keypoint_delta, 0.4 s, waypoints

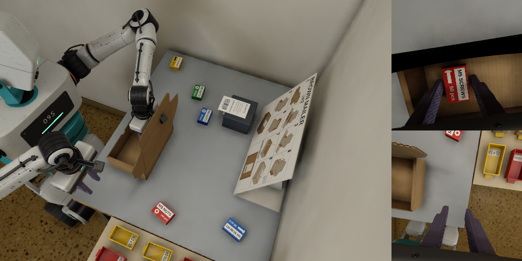R -297 848 325, 2 100 5, -38 5 -92, 34. L -159 992 580, 0 100 1, -39 1 -92, 57. Base. Camera 1010, 2 85 52, 100 -3 0

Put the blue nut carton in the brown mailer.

R500500500 L500471500498501495502501505 B500500500
